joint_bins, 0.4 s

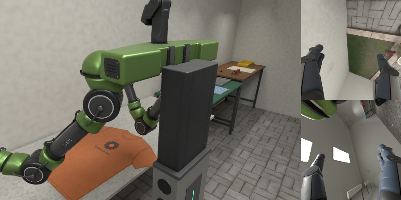R joints -2 24 129 9 72 44, 274 -310 1461, -78 -60 18, 15 -45 -88, 126, tips 0 -75 146, 12 74 147, -12 74 147. L joints 41 37 78 -30 -115 -47, 532 686 1009, 33 34 -88, -94 6 -33, 126, tips 0 75 145, 12 -74 147, -12 -74 147. Torso joints 655. Base. Camera -470 651 1670, 59 -72 -36, -76 -65 3

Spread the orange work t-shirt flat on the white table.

129 71 128 143 81 176 255 128 128 128 128 128 128 128 128 128 128 128 128 128 128 128 255 128 128 128 128 128 128 128 128 128 128 128 128 128
